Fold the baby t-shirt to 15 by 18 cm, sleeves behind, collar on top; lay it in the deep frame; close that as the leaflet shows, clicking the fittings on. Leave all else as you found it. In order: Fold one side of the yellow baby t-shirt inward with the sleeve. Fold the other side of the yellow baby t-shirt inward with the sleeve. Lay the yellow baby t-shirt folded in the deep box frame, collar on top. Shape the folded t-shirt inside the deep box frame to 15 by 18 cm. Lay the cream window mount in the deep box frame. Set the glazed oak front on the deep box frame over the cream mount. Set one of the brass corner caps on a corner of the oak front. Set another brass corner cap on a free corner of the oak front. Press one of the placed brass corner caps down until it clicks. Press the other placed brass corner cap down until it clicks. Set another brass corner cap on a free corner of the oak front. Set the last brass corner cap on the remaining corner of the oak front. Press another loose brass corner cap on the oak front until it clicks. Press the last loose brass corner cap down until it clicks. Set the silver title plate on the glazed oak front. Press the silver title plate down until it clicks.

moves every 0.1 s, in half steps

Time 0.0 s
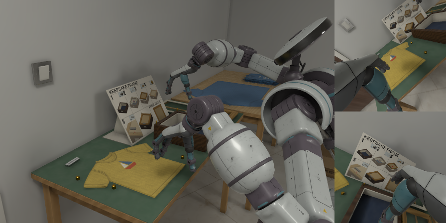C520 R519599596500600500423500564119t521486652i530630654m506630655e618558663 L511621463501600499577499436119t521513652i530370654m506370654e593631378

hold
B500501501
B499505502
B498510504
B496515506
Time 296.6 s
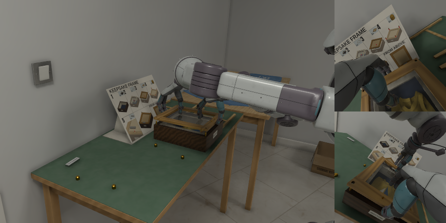C520 R558626581486599506413485546075t522510653i530605655m505606654e676632616 L511627605512599493588486455075t521490653i531395655m506394654e537553483

hold
hold
Lm500511498
hold
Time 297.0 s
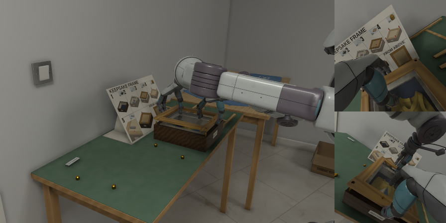C520 R558626581486599506413485546075t522510653i530605655m505606654e676632616 L511627605512599493588486455075t521490653i530394655m506394654e537553483

R495498503501500502500t500520499 L509502499
R495500503 L510502498502500499500
L510504498
R496500505 L510504498
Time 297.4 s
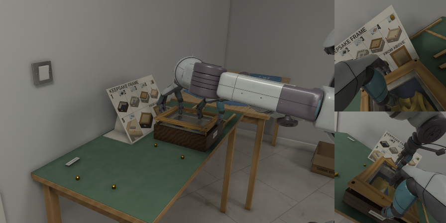C520 R558626581486599506413485546075t521510653i530605655m505606654e676632616 L511628605512599493588486455075t521490653i530395655m506394654e536554482

R496500505503500500500t501520499 L509506499m500510499
R496502505 L509506499500500497500
R493500505 L509506499
R493502505
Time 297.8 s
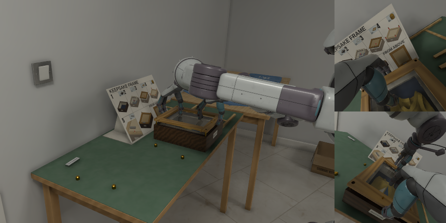C520 R558627581487599507412485546075t521510653i530605655m505606654e677632616 L511629605513599494588486454076t521490653i530394655m506394654e536554482

R495500503 L509504499
R496500505
hold
Li500508499
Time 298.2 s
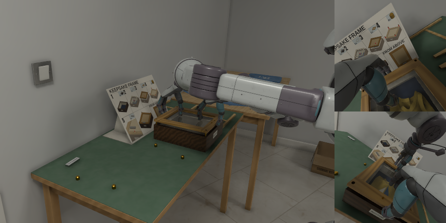C520 R558628581487599507412485546075t521510653i530605655m505606654e677633616 L511629605513599494588486454076t521490653i530394655m506394654e536555482

Rt501519499
hold
hold
Lm500511498
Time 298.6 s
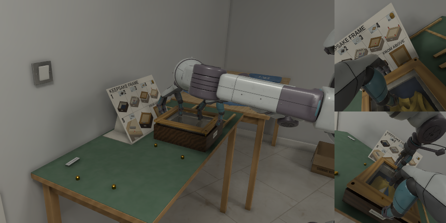C520 R558628581487599507412485546076t521510653i530605655m505606654e677633616 L511629605513599494588486454076t521490653i530394654m506394654e536555482

hold
Li499508500
hold
Rt502519499 L510500498
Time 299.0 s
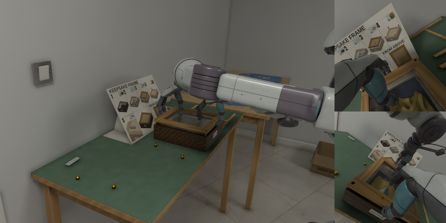C520 R558628581487599507412485546076t521510653i530605655m505606654e677633616 L511629605513599494588486454075t521490653i529394654m506394654e536555482

hold
R495498503 L509502499i500508501m500511499
R495500503 L509504499
R495502503 L509506499
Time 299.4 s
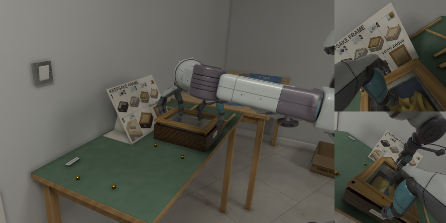C520 R558628581487599507412485546076t522510653i530605655m505606654e677633616 L511630605513599494588486454076t521490653i529394655m505394654e536555482

R495502506 L509504499
R495502506t500519499 L509504499
R496502505 L509504499
R496502505 L509506499i501508499m501512498
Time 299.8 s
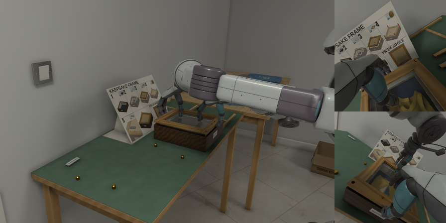C520 R558629581487599507412485546076t522510653i530605655m505606654e678633615 L511631605513599494588486454076t521490653i529394655m505394655e536556482

R495502503 L509506499
R493502505 L509506499
R493504505 L509506499i500508500
R496504505 L509506499
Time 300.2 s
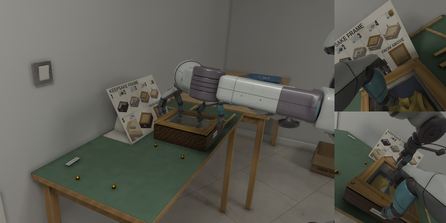C520 R558631581487599507412485546076t521509653i530605655m505606654e678634615 L511632605513599494588486454076t521490653i530394654m506394654e536556482

R496502505 L509508499
R496502505t500520498 L509506499
R493502505 L509506499
Li499508500
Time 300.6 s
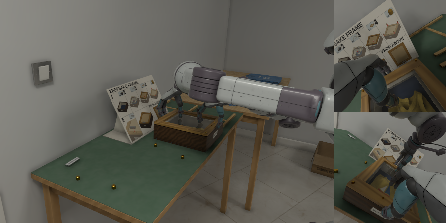C520 R558632581487599507412485546076t521509653i530605655m505606654e679634615 L511633605513599494588486455076t521490653i530394655m506394654e536557482

R495498503 L509504499
R496498505t501520499
hold
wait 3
L510500500m500512499
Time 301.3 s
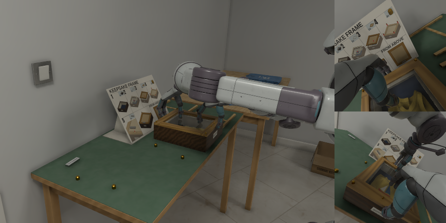C520 R558632581487599507412485546076t521510653i530605655m505606654e679635615 L511634605513599494588486454076t521490653i530394655m506394654e536557482

R495498503 L510502500
hold
Rt502520499
R495498506
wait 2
R498498504 L507502500
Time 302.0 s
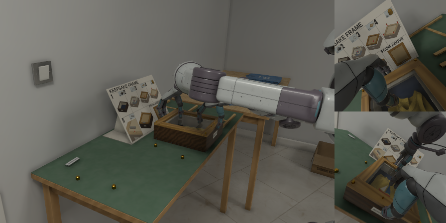C520 R558632581487599507412485546075t521510653i530605655m505606654e679635615 L511634605513599494588486454075t521490653i530394655m506394655e536557482

R501498502 L504502502
R503498500 L502502503m500511498
R503496500t501518499 L501502504
R503496500 L501500504
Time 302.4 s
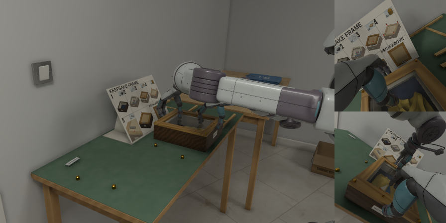C520 R559632580487599507412485546070t522516653i530605655m505606654e680635615 L510634606513599494588486455072t521490653i530398655m506398654e537558483

R503496500t500514499 L500500503i500504500m500507499
Rt500511499 L501500502
R498498501t500509499 Li500501500m500504499
R498498501t500507500 Li501500499
Rt500505500 Li501499499m501502499
Rt500503500 Li501498500
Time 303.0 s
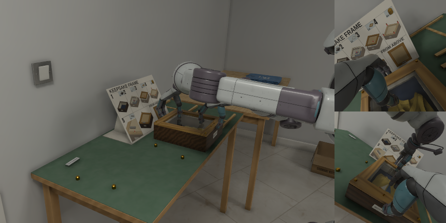C520 R560632580486599507412484546067t522518654i530605655m505606654e680635615 L510634606513599494588485455071t521490653i530398654m506398654e537558483

Rt500502500 Li500498500m501501500
Rt500501499 Li500498500m500501500
Rt500499499 Li499498500m500500501
Rt500498499 Lm500499500
Rt500497500
R502500499t500497500 L497500502m500499500
R508500497t500496500 L493500505
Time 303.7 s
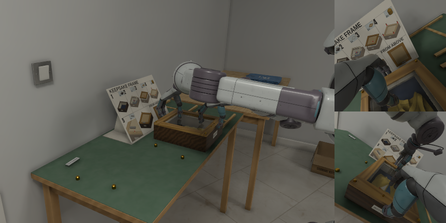C520 R560632580486599508413484546071t521514653i530605655m505606654e680635615 L510634607513599494588485454074t521490653i530395654m506396654e537558483

R509500496 L491500504m500499500
R509500496t500497500 L491498504m500498500
R507500495 L492498503
hold
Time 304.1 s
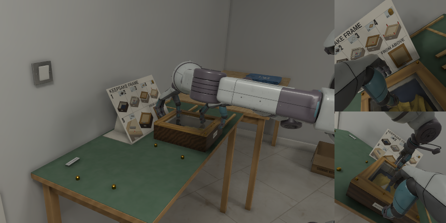C520 R562632579486599508413484546074t521511653i530605655m505606654e681635615 L508634607513599494588485454075t521490653i530395654m506395654e537559484

hold
hold
R502468496498500497500 L496466498502502506500
R504440495495500493500 L493434493502504510500e495456482
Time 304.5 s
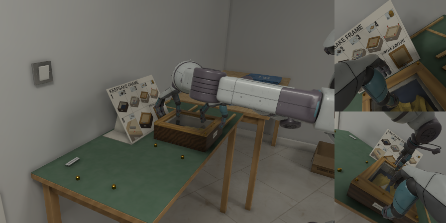C520 R562628579487599507412486546075t521511653i530605655m505606654e680635615 L508630608511599494588488454075t521490653i530395654m506394654e537558484

R500438493495500493500 L483422473504504512500
R496462491497498492500 L476444446503502508500
R489478488498496494500 L462462419e468472413
R484482484498496494500 L455472405502502503500e465478402
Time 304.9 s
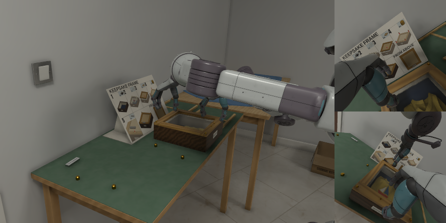C520 R561620577491600504411490545075t521511653i530605655m505606654e672631616 L502619596505600496588493452075t521490653i530395654m506394654e533549472

R485490482498496494500 L454482400502502503500e468484395
R485496482498496494500 L459492404502502503500e472494402
R485496482498496497500 L460494408e482494408
R482498478499496498500 L462500412500500500500e483500414
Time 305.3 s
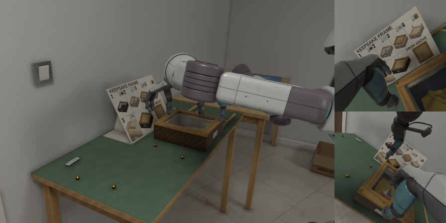C520 R558619573494600503410494543075t521511653i530605655m505606654e665630614 L494617578503600498587497451075t521490653i530395654m506394654e527547452

R480500475499494498500 L462504412500500500500e487502416
R475500471498494497500 L462504412501500502500e490502416
R475502468498494497500 L461506410e493504414
R474500467499494498500 L462502412501500502500e496506415
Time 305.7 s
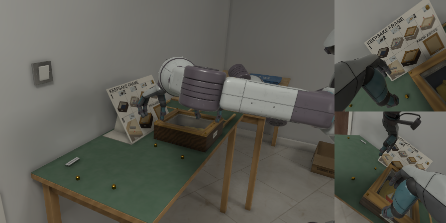C520 R554619568496600501408496539075t521511653i530605655m505606654e659630612 L487618561502600499587498451075t521490653i530395654m506394654e525548434

R473500468500494497500 L464502410e501502414
R471500466499494496500 L465504409501500502500e503502417
R470500465 L463506409
R469500463499496498500 L463506409501500502500
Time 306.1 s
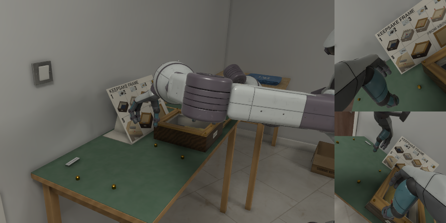C520 R548619560499600500407499536075t521511653i530605655m505606654e651630608 L479619540500600500587500451075t521490653i530395654m506394654e526549417

R469498463499494498500 L465506409
R470500465499494498500e466492483 L468506410500500503500e514506422
R470502465499494498500 L468508410e516506425
R467502464498494501500 L468508410e519506426
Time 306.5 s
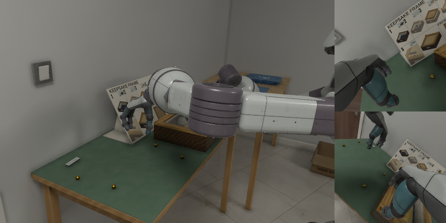C520 R541619552500600500405500531075t521511653i530605655m505606654e643628604 L472620522499600500587501451075t521490653i530395654m506394654e528551400

R465506461498494501500 L469512407e520512427
R462506460500496500500 L470512406e523512428
R462508460500496500500 L470514406e525512428
R462512460500494500500 L472516408e526510433
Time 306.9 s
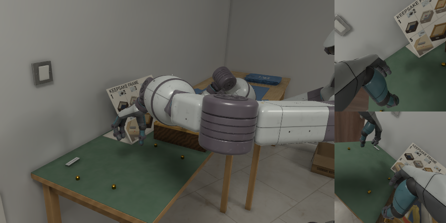C520 R535621545500600500404500529075t521511653i530605655m505606654e636628599 L467622505499600500587501451075t521490653i530395654m506394654e533553385

R463514465 L471516410
R464514467501496502500 L471520413
R467520467501496502500 L467526415
R469528470498496501500 L465532419e522512455
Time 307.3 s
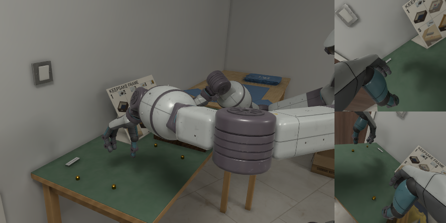C520 R527624538500600500403500525075t521511653i530605655m505606654e630628594 L460627485499600500587501451075t521490653i530395654m506394654e538557373

R472544474 L464542425
R475556478 L466548431
R484540487501500502500 L476532456
R494518495 L491514484
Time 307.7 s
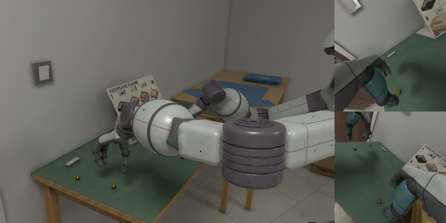C520 R522633534500600499403500525075t521511653i530605655m505606654e629632590 L455635473499600500587500451075t521490653i529395654m506394654e542560367

hold
hold
hold
hold
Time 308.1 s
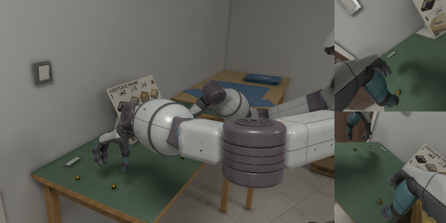C520 R522633534500600500403500525075t521511653i530605655m505606654e629633590 L455634474499600500587501451075t521490653i529395654m506394654e542560367

hold
hold
Lt500501500i500498501m500501500
Lt500506500i498492501m500513497
Lt500514501i495484501m501540475
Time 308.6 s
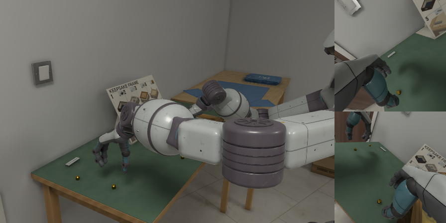C520 R522633534500600500403500525075t521511653i530605655m505606654e629633590 L455634474499600500587501451077t521493654i529390655m506401653e542560367

Lt500520499i493484499m502548453
Lt500518498i494484497m502535446
Lm502514463
Lm501503484
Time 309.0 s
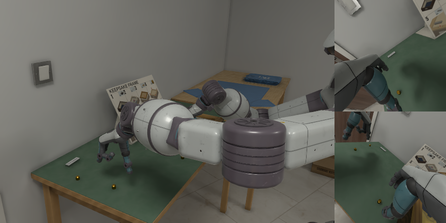C520 R522633534500600500403500525075t521511653i530605655m505606654e629633590 L455634474499600500587501451085t521513652i522370653m508445596e542560367

Lm500501495
hold
L500504497t500497501i500504501
L500508497t500494501i499507502m500500499
L500514497t500490501i499509501
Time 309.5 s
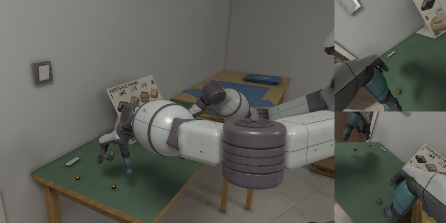C520 R522633534500600500403500525075t521511653i530605655m505606654e629633590 L455635473499600500587501451081t521511653i522374654m508446593e542560367

L499516498t500489501i500510501
L499516498t500489500i500511500
L500516497502498499500t500489500i500510500
L500514497t500489500i500510500
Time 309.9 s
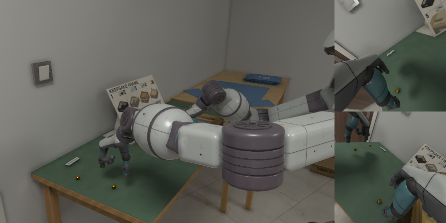C520 R522633534500600500403500525075t521511653i530605655m505606654e629633590 L455639473500600500587500452058t521496653i521389655m508446593e542561367

L499514496t500491499i500510497
L498514497t501490494i501511491
L500516497t502489487i502511486
L500516497t502490483i503510484
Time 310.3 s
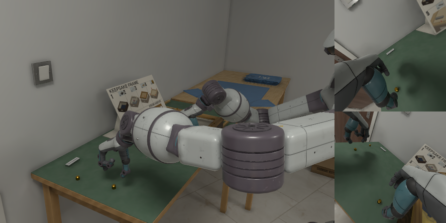C520 R522633534500600500403500525075t521511653i530605655m505606654e629633590 L455642472500600500588501452036t523481645i523404643m508446593e542562367

L500516497t502494487i503509489
L500516497t501494491i502509494e498496504
L500516497t500492496i501509499e498494504
L499514498t500490498i501505500e496502505
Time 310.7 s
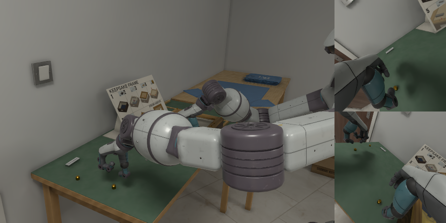C520 R522633534499600500403500525075t521511653i530605655m505606654e630632590 L455645471500600500588500452022t524473634i525415635m508446593e541562367

L500516497499500498500t500497501i500502500
L499512498t501494497i502509496m500500497
L500504500t500505500i500501500m501500500
Lt500501500m500500501
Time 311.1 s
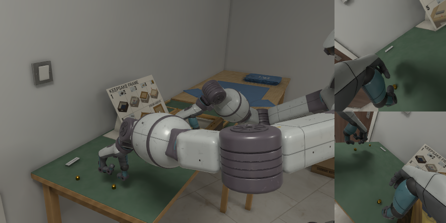C520 R522633534500600500403500525075t521511653i530605655m505606654e629633590 L455647471500600500588500452016t524470633i526420634m509446592e541563367

Lt500499501
Lt500495499i500504499m499500500
Lt501486495i502513494m500500496
Lt500498500i500499500m501500500
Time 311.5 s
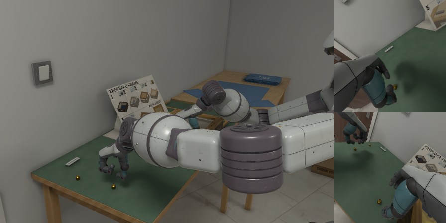C520 R522633534500600500403500525075t521511653i530605655m505606654e629633590 L455647471500600500588500452011t525465632i526422634m508446592e541563367

Lm500500501
hold
hold
Lt500501500
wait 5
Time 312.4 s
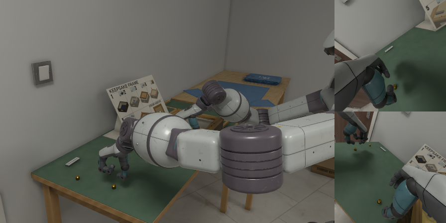C520 R522633534500600500403500525075t521511653i530605655m505606654e629633590 L455647471500600500588500452014t524466633i526417635m508446593e541563367

L498510497
L498520494
L498526494
L499526496
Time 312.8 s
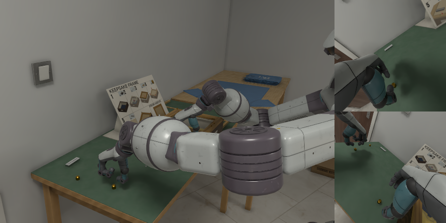C520 R522633534500600500403500525075t521511653i530605655m505606654e629633590 L454650470500600500588500452014t524466633i526417635m508446593e541564367

L500526497501500502500
L499526498
L499524498
L500524500
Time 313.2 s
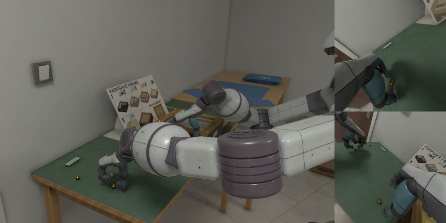C520 R522633534500600500403500525075t521511653i530605655m505606654e629633590 L454656470500600500588500452014t524466633i526417635m508446593e541566368

L500516500
hold
hold
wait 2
L500502500
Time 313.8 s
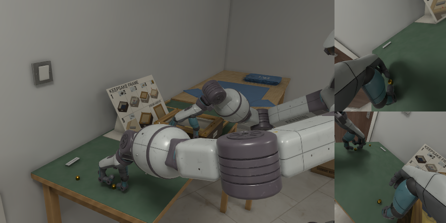C520 R522633534500600500403500525075t521511653i530605655m505606654e629633590 L454657470500600500588500452014t524466633i526417635m508446593e541567368

L500504500
L500506500
L500506500
hold
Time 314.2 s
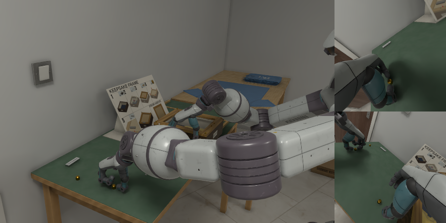C520 R522633534500600500403500525075t521511653i530605655m505606654e629633590 L454658470500600500588500452014t524466633i526417635m508446593e541567368

L500504500
L500504500
L500506500
Le498494504
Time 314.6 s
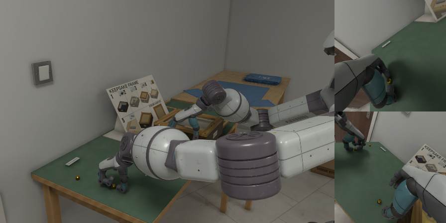C520 R522633534500600500403500525075t521511653i530605655m505606654e629633590 L454659470500600500588500452014t524466633i526417635m508446593e541567368

L500504500
L501504502
hold
L500502500
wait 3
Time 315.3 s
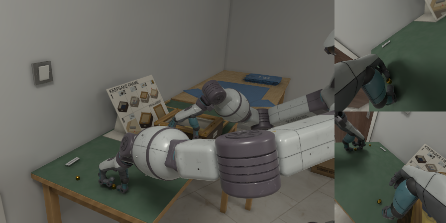C520 R522633534500600500403500525075t521511653i530605655m505606654e630632590 L454659470500600500588501452014t524466633i526417635m508446593e540567369

hold
L500500500
hold
Lt500497500i500503500
L497500500t500495500i500504500
L496500498i501504500
Li501504500
Li501504500
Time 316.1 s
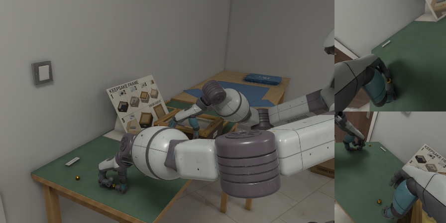C520 R522633534500600500403500525075t521511653i530605655m505606654e630632590 L454659470500600500588500452007t524461633i527422635m508446593e540567369

Li500504500
Lt500499500i500504500
Lt500497500i500504500
Li500504500
